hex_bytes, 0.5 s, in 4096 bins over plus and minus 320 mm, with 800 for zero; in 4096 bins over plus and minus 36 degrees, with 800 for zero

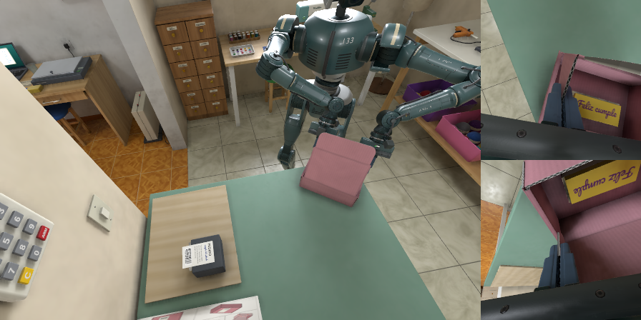R 263 772 646, -30 83 -47, 81 -4 -59, 2. L 438 773 541, -27 83 -49, -90 -4 43, 2. Base. Camera 1727, -6 78 63, 100 8 0

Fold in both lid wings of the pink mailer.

8EB7E786F78A38C816FFF7227EA869786C647F9FF0800800800
